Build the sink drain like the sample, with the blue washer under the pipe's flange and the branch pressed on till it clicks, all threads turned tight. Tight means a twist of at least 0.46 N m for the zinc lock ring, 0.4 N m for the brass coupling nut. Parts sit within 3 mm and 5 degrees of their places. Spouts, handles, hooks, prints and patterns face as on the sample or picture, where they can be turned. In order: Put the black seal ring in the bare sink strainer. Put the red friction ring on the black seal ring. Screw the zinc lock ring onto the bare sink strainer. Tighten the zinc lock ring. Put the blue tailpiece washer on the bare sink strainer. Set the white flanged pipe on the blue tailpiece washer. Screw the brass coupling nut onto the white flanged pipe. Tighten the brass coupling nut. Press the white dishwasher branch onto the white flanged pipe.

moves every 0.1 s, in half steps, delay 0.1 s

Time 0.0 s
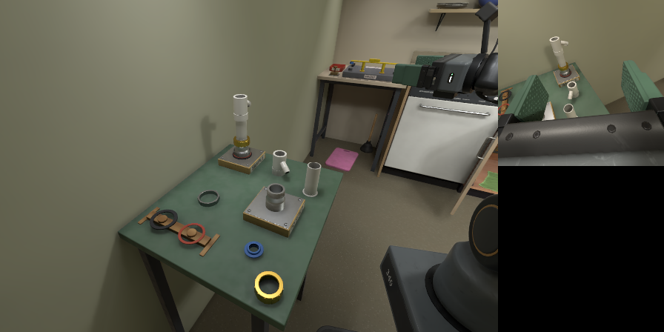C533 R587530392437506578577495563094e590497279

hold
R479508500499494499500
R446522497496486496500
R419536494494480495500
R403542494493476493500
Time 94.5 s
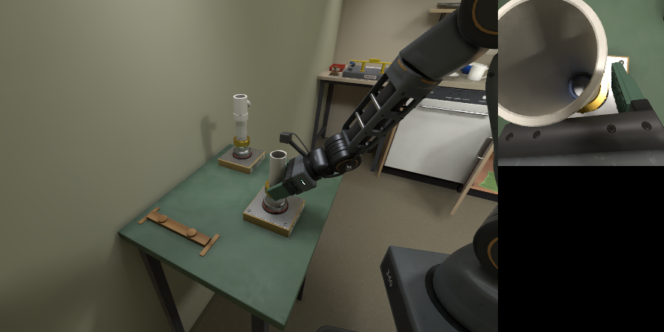C533 R515603381423562516520499598070e579500334

R501502496500422500500
R503502494500410500500
R504502493500396500500
R505502494499388499500
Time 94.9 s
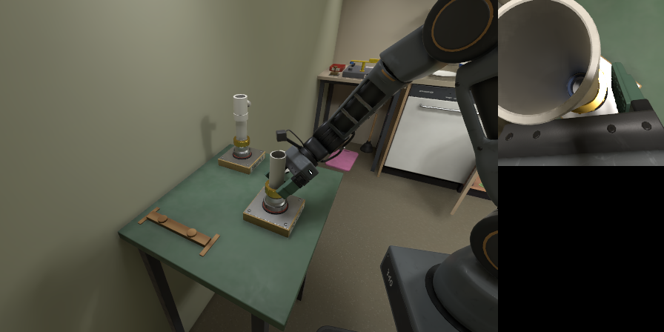C533 R515603380428562468459499591070e578506346

R507502495499388499500
R505502494500388500500
R506500497500388500500
R504500498500388500500
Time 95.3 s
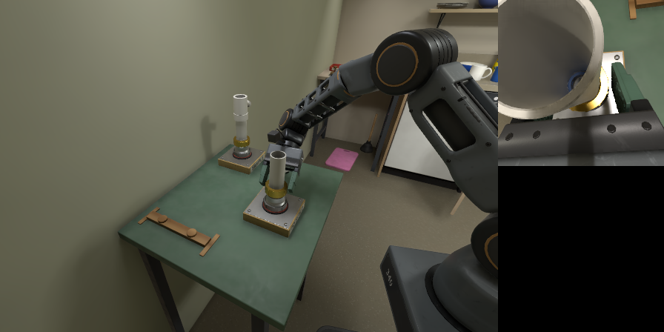C533 R517603379477563426404500530070e568521358

R504500498500392500486
R503498500500414500500
R501498501500444500500
R501498501500490500500
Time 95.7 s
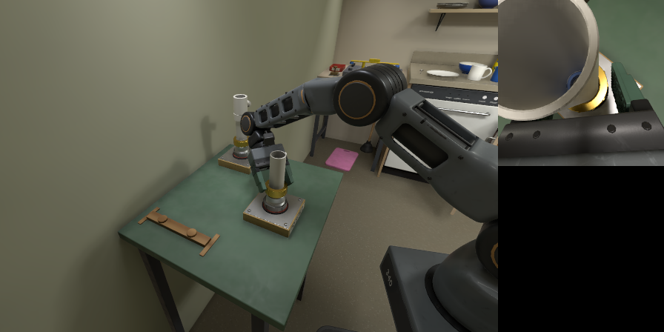C533 R517603379531563429408500461070e554534358

R499500499500534500500
R499500499499574501500
R496500499500600503500
R496500499501612501500
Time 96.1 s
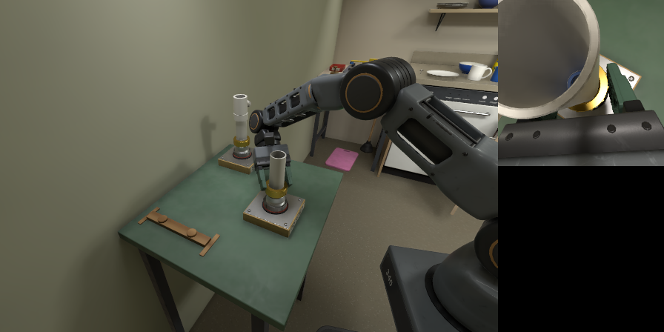C533 R517603379506563422400500492060e557532359

R494500500500614500500
R494498500500614500500
R493498502500612500500
R495498503500614500500
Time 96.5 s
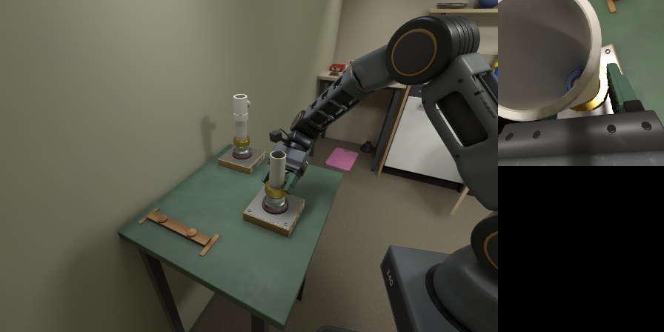C533 R516603379446563444428500569060e571516355

R493498505500612500500
R496498504500598500500
R496498504501582499500
R497498503501576499510
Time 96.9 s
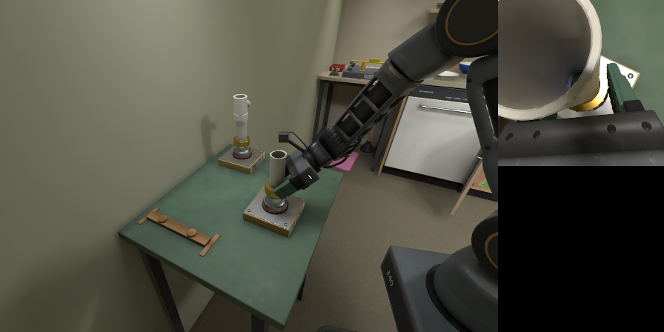C533 R516603380422562496495500600060e579504342

R499498504501566499500
R500498503501548499500
R499498501501510499500
R499500499500470500500
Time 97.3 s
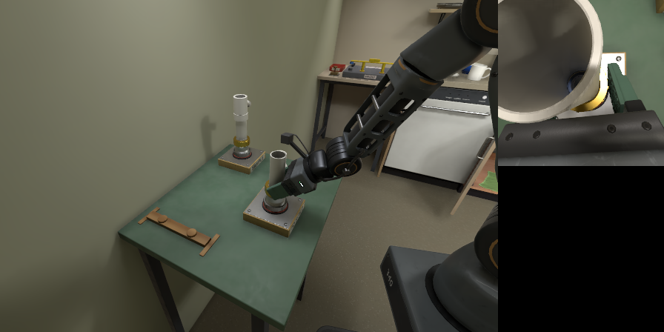C533 R515603381427562528535500594066e579499333

R500500500500444500500
R500500497500432500500
R501502493500422500500
R503502494500408500500
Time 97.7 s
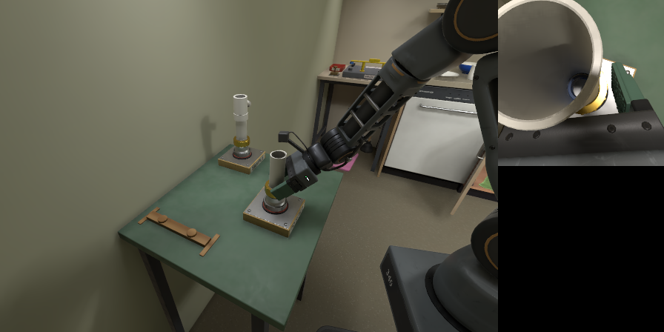C533 R515603380422562495493499600070e579502339

R504502496499396499500
R505502494499388499500
R505502494500386500500
R507500495500388500500
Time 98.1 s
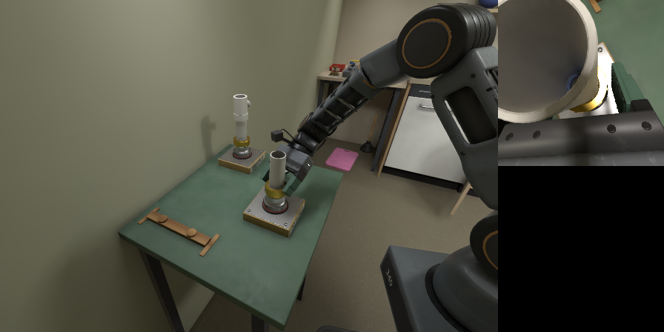C533 R516603379448563442425500566070e574513353

R506500497500388500500
R506500497500388500500
R504500498500392500486
R503498500500414500500
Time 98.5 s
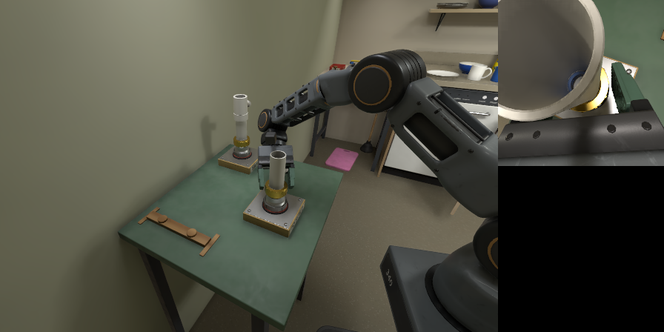C533 R517603379509563423401500489070e560529359

R501498501500440500500
R501500501500470500500
hold
R500500500500498500500
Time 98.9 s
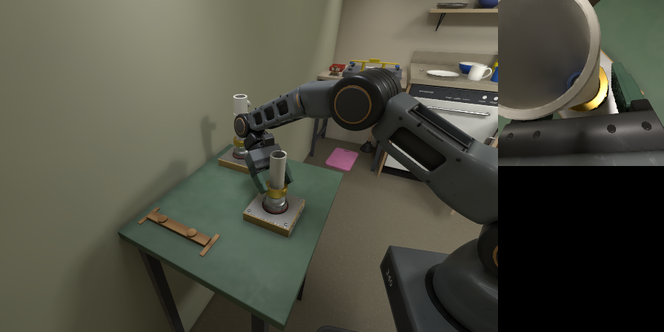C533 R518603379537563432412500453070e552536357

hold
hold
hold
hold
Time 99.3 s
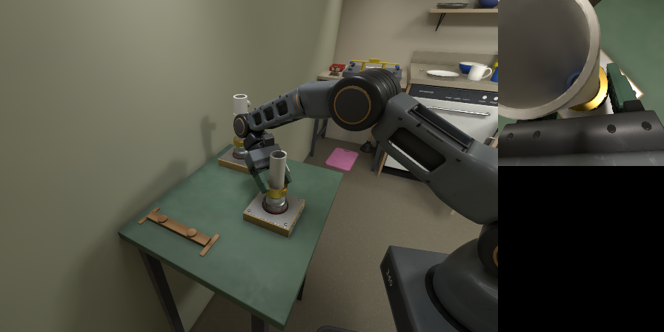C533 R518603379537563432412500452060e551536357

R500500500500522500500
R499500499500548500500
R497500497500576500500
R496500499500598500500
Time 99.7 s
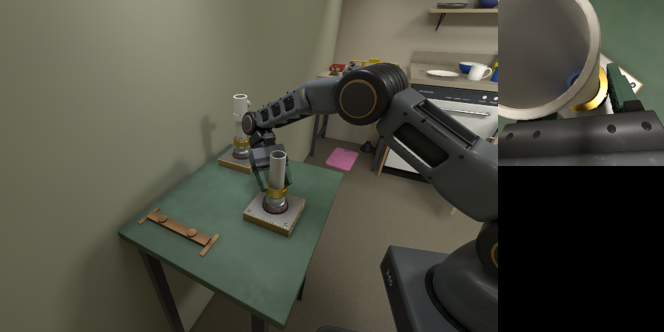C533 R517603379520563425403500474060e554534359

R494500497500610500500
R494500500500612500500
R494500500500612500500
R493500502500612500500
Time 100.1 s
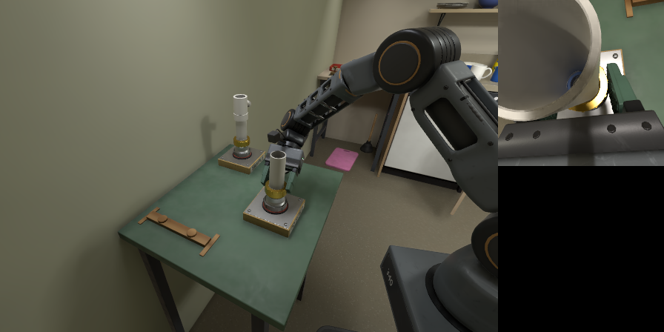C533 R516603379459563434415500553060e568520357

R495500503500612500500
R495498503500610500500
R496500504501596499500
R497500503501580499500
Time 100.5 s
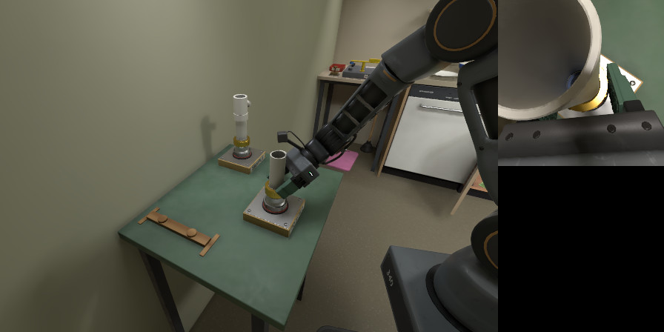C533 R516603380423562485481500598060e578506345

R497498503501570499510
R499500504501564499500
R500500503501550499500
R499500501501512499500
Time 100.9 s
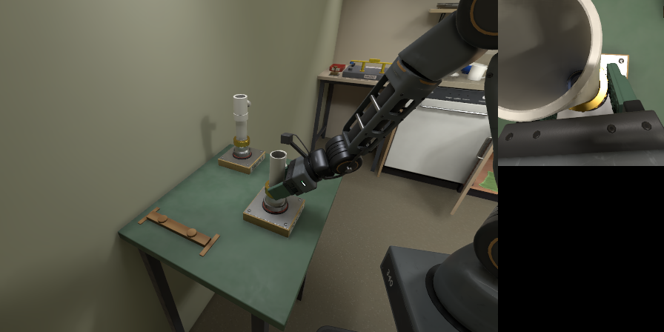C533 R516603381426562524531500595063e579500335

R500500497500472500500
R499498499500446500500
R500500497500432500500
R501502496500428500500
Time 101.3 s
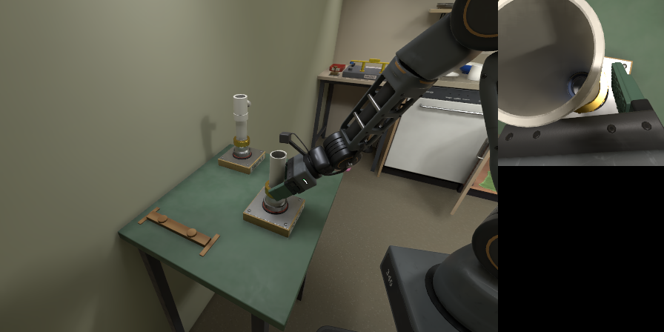C533 R515603381422562508509499600070e579501337

R501502493499414499500
R501502493499398499500
R504502496500388500500
R507502495500386500500
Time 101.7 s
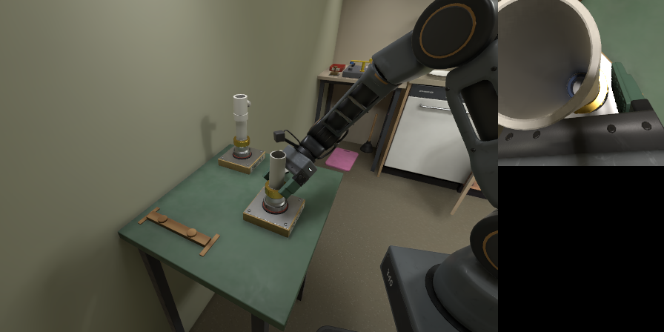C533 R515603380435563457444500583070e577509349

R507502495500388500500
R506500497500388500500
R506500497500388500500
R504500498500390500486
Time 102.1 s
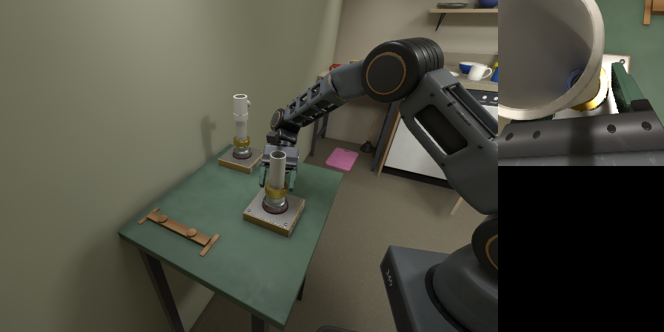C533 R517603379489563423401500513070e565524359

R503498500499410499500
R503498500499436499500
R503498500500480500500
R499500499500526500500
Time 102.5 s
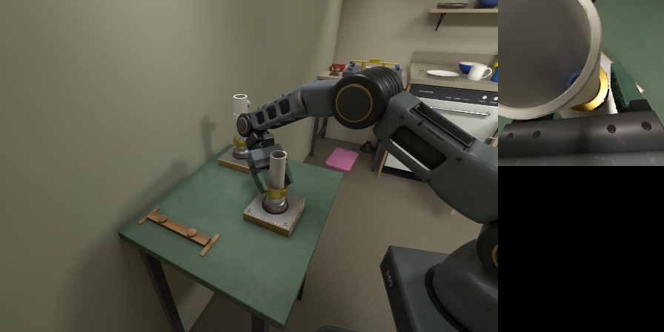C533 R518603379534563430410500456064e552535358

R497500500501568501500
R496500499501596501500
R494500500500610500500
R493500502500614500500
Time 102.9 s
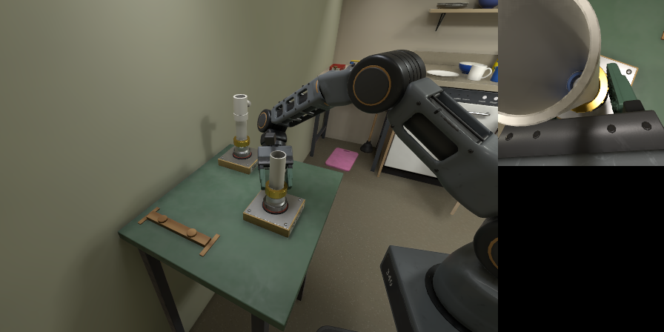C533 R517603379494563423400500509060e560529359

R493500502501614501500
R494500503501614501500
R495498503501614501500
R495498506501612501500
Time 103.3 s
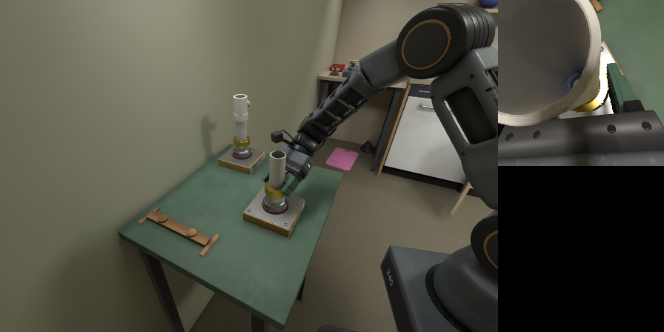C533 R516604379437563453440500580060e574513353

R496498504501600499500
R499498504501584499500
R499498504501576499510
R500498503501568499500
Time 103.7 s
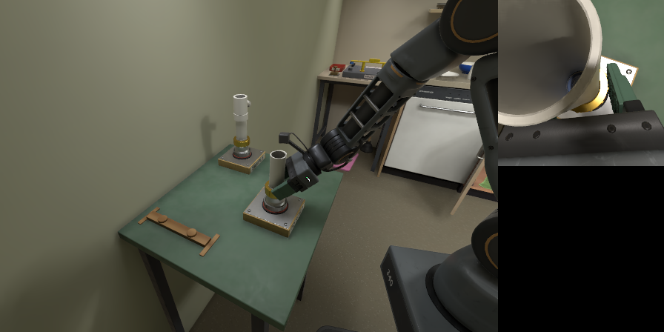C533 R515604380422562504506500600060e579503340

R500500503501556499500
R501500501501522499500
R504500498500482497500
R501498501500450500500
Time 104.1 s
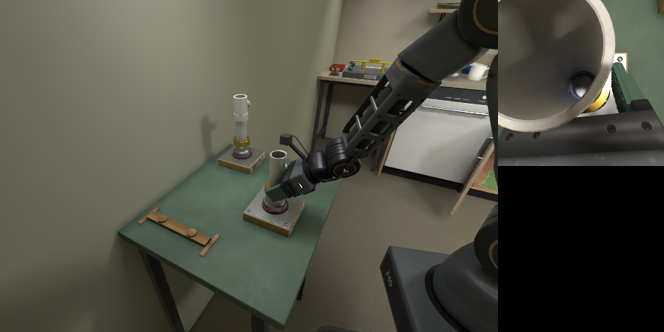C533 R515603380426562525532500595070e578500333

R500502497500434500500
R501502496500430500500
R501500493500418500500
R503502494499400499500
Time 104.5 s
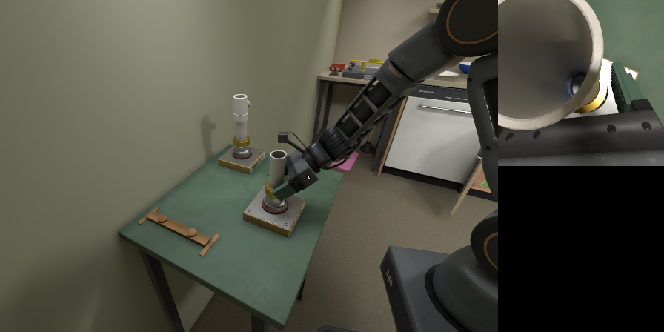C533 R515603380423562488484499599070e579503341

R504504496499390499500
R507502495500386500500
R505500494500388500500
R507500495500388500500
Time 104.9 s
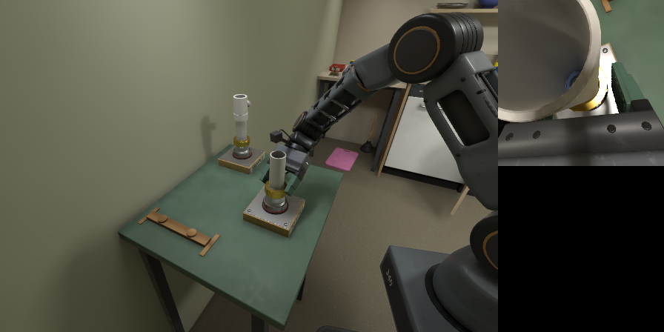C533 R516603379456563436417499556070e572515355

R506502497500388500500
R504500498499388499483
R503498500499404499500
R503498500500430500500
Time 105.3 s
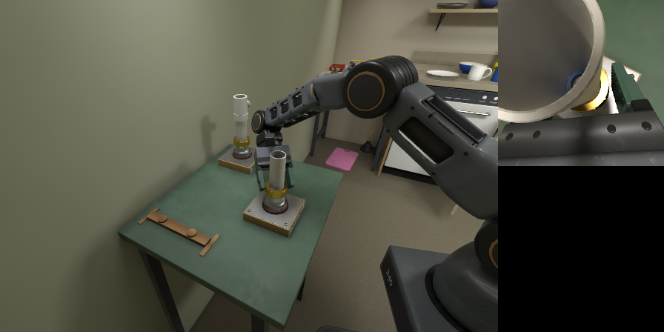C533 R517604379518563424403500477070e558531359

R503498500500458500500
hold
R501500501500496500500
hold
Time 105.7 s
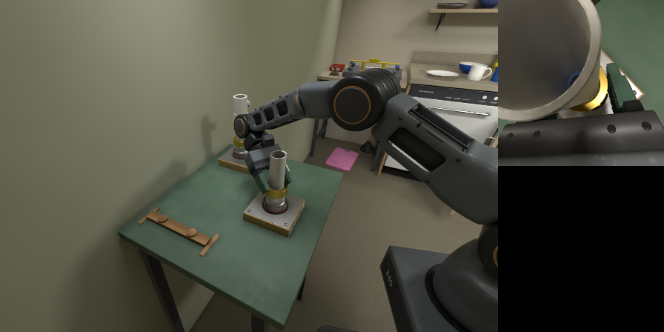C533 R518604379537563432412500453060e551536357

hold
hold
R500500500500522500500
R499500499500548500500
R497500497500578500500
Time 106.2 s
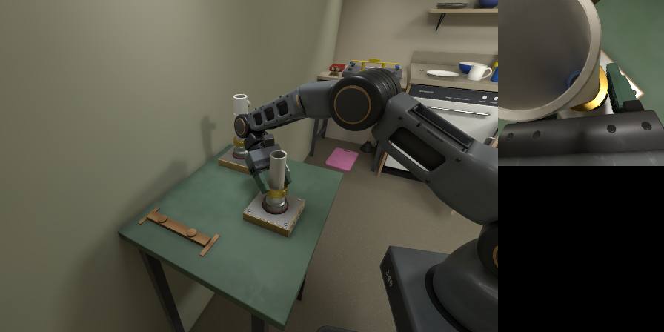C533 R518604379533563430410500457060e552536358

R496502499500600500500
R494500500500610500500
R494500500500612500500
R493500502500612500500
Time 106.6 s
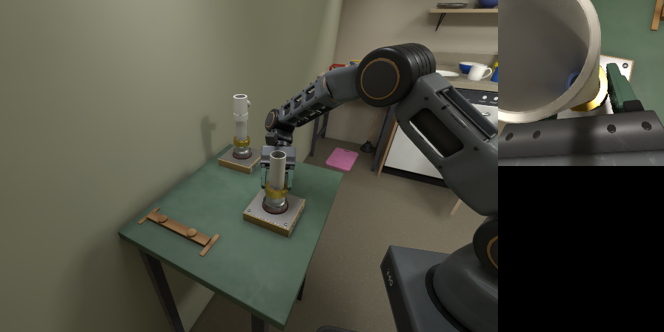C533 R517604379481563424403500524060e564524359

R495500503501612501500
R495500503501612501500
R495500503501610501500
R496500504501596499500
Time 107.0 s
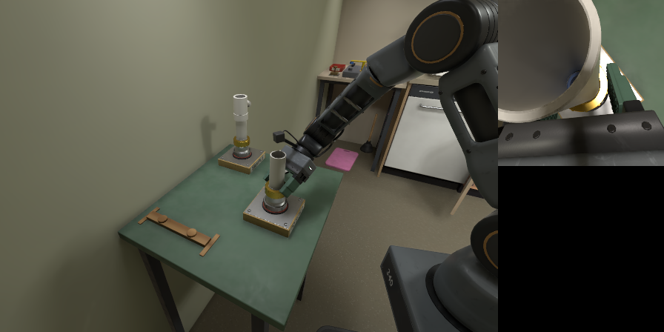C533 R516604380431562463453500588060e576509349

R497500503501580499500
R499500504501574499510
R499500504501564499500
R500500503500550497500
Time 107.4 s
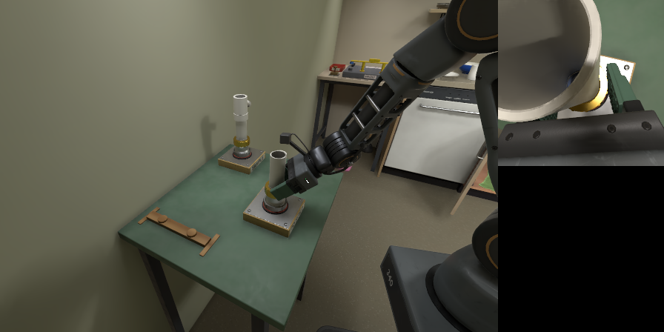C533 R516604381422562512516500599060e579501337

R499500501501512499500
R499500499501474499500
R499500499500446500500
R500500497500432500500
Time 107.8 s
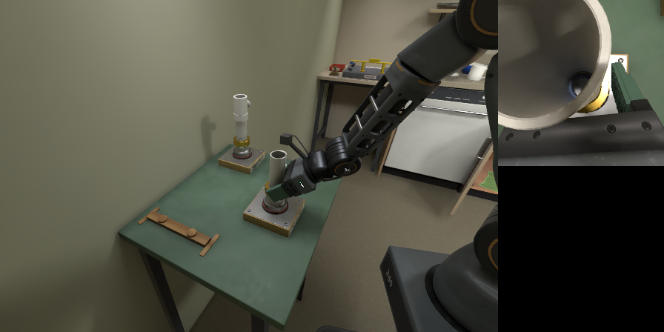C533 R515604381425562521527499596070e579500335

R501502496499426499500
R501502493499414499500
R503502494500398500500
R505502494500388500500
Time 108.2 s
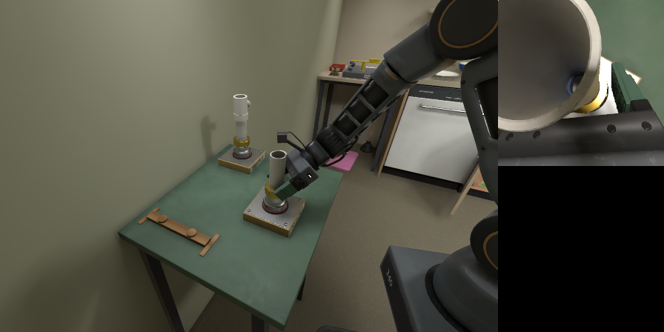C533 R515603380425562478472500596070e578506345

R507502495500388500500
R505502494500388500500
R506500497500388500500
R507500498500386500500
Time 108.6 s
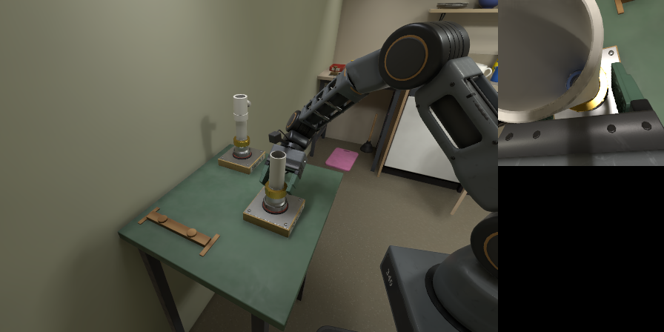C533 R516604379466563430410499544070e568520357

R504500498500390500484
R503498500499410499500
R501498499499436499500
R501498499500472500500
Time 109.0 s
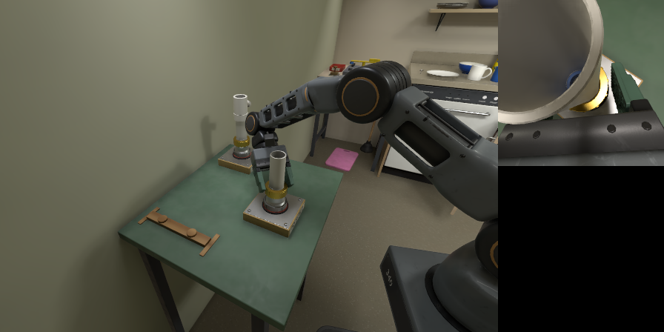C533 R517604379525563426405500468070e554534359

R500500500500506500500
R500500500500534500500
R499500499500550500500
R499500501500546500493
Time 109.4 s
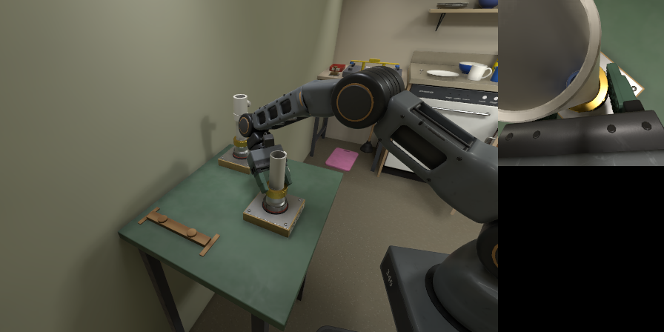C533 R517604379527563427406500465060e554535359

R499500501500536500504
R499500501500534500500
R499500501500536500500
R499500501500538500500
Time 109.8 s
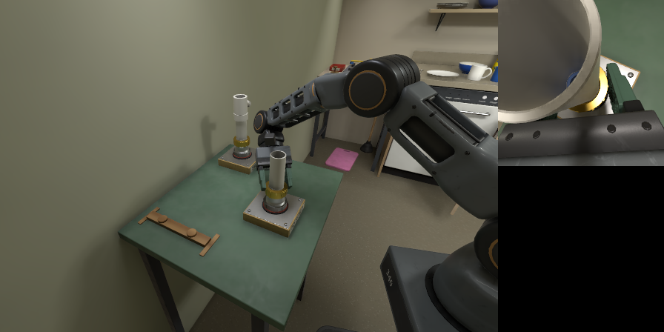C533 R517604379505563422400500494060e559530360

R499500501500538500500
R499500501500538500500
R499500501500538500500
R499500501500538500500
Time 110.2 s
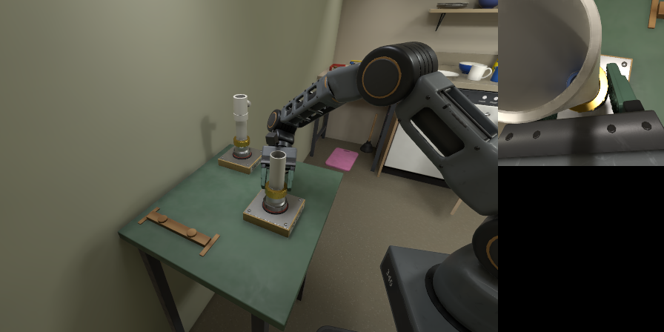C533 R517604379483562424402500521060e564525359

R499500501500538500500
R499500501501538499500
R499500501501538499500
R499500501501538499500
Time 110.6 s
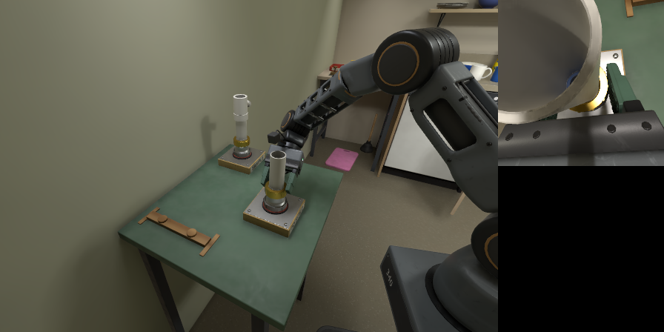C533 R516604379463562431412500547060e569520357

R499500501500538500500
R499500501500538500500
R499500501501538499500
R499500501501536499500
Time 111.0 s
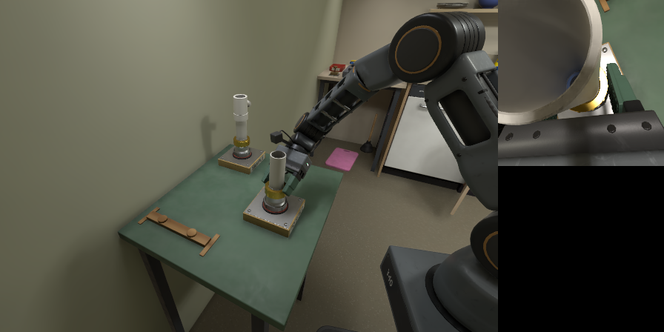C533 R516604379446562444428500570060e573514354

R499500501500536500500
R499500501500536500500
R499500501500536500500
R499500501501536499500
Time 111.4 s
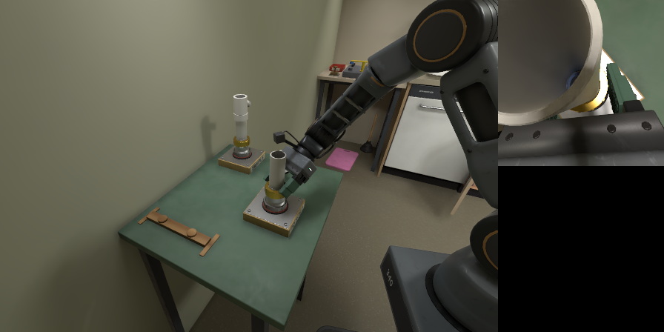C533 R516604380432562461450500587060e576510350

R499500501501536499500
R499500501501536499500
R500500503501536499500
R500500503501536499500
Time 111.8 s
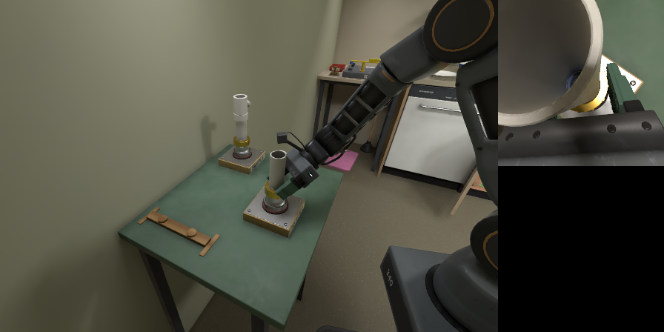C533 R516604380424562481476500597060e578505345

R500500503500536500500
R500500503500536500500
R500500503501536499500
R500500503501536499500
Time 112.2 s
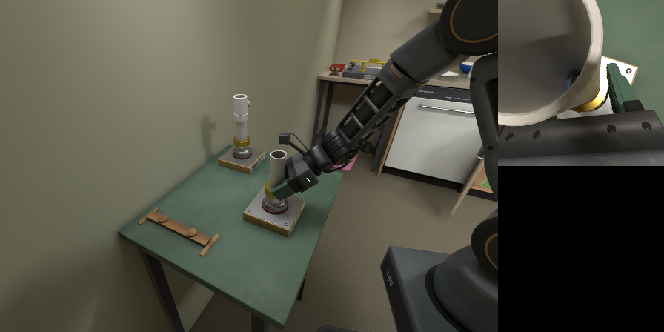C533 R516604380422562502503500600060e579502340

R500500503501536499500
R500500503501538499500
R497500500500494500500
hold
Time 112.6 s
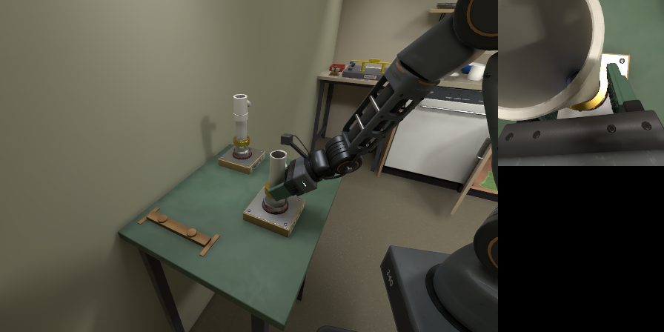C533 R516604381425563522528500596060e579500335

R496500502
hold
hold
R493500502499508501492
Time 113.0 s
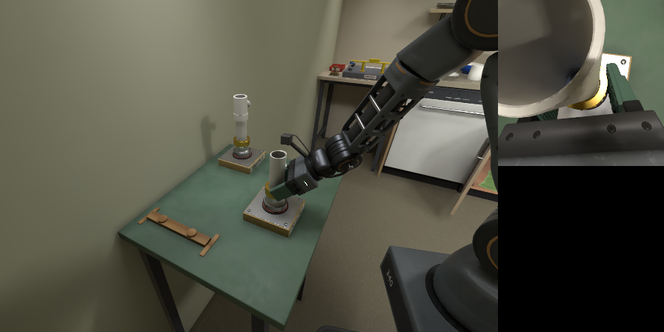C533 R516604381424563515519500598059e579501336

R492500503499516501500
R492500503499514501500
hold
hold
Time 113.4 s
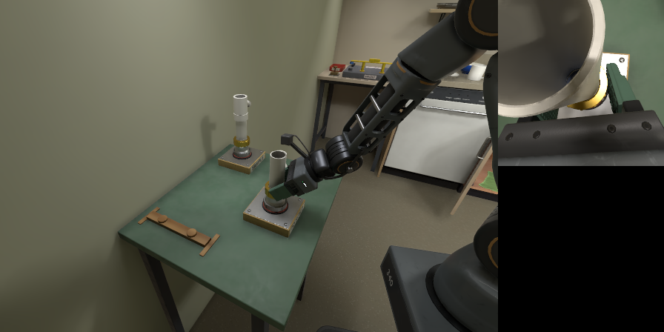C533 R516604381425563520525500597059e579500335

hold
hold
R493500502499502501515
R496500502499500501500
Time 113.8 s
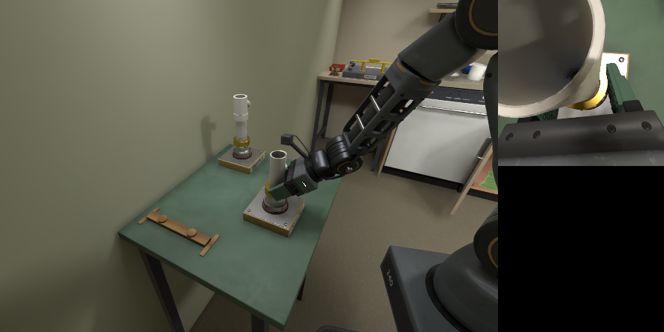C533 R516604381425563520526500597059e579500335

hold
hold
hold
hold
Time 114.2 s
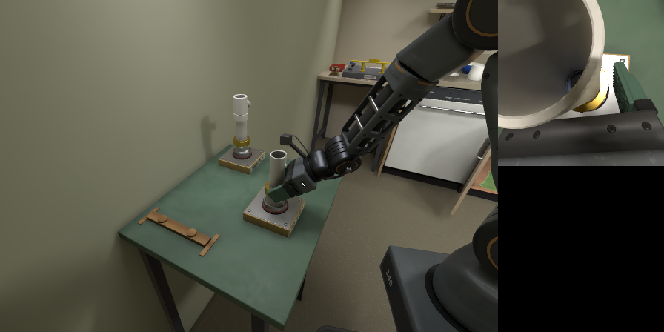C533 R516604381424562520526500597074e579500335

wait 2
R500474500500502500507
R499446501500506500500
R500418500500510500500
R500402503500512500500
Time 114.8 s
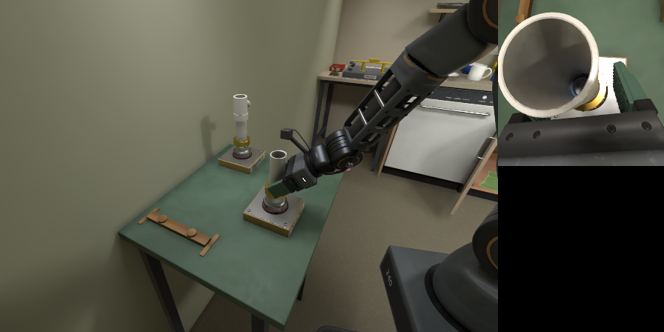C533 R516598381425562521528500596076e582498331

R502396510500514500500
R504398522500516500500
R510420552500522500500
R516448581499526499489
